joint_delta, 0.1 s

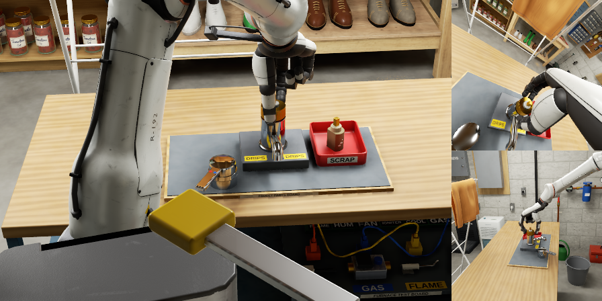R joints 39 19 103 16 28 -42, 593 -364 128, -1 0 -100, 92 -39 -1, 55, tips 21 28 176, 34 104 178, 9 105 177, -14 57 94, -30 56 84. Torso joints 503. Camera -642 7 858, 82 -18 -54, -24 -97 -3

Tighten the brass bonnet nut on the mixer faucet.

R521516479591556309501t500500500i500499500m500501501r500499500l500500500
